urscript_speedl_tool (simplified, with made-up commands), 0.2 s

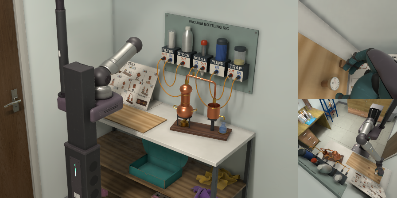R -294 1256 2949, 27 95 18, -55 0 83, 48, tips 15 15 124, 23 78 125, 6 78 125, -10 40 66, -21 39 60. Base. Camera 1354, 0 40 92, 100 -1 0

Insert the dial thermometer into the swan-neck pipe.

speedl(in_tool([-0.006, 0.001, 0.060, 0.04, -0.03, 0.03]), a=5)
rq_move(127)
set_thumb([0.000, 0.000, 0.000])
set_index([0.000, 0.000, 0.000])
set_middle([0.000, 0.000, 0.000])
set_ring([0.000, 0.000, 0.000])
set_little([0.000, 0.000, 0.000])
set_base([0.000, 0.000, 0.00])
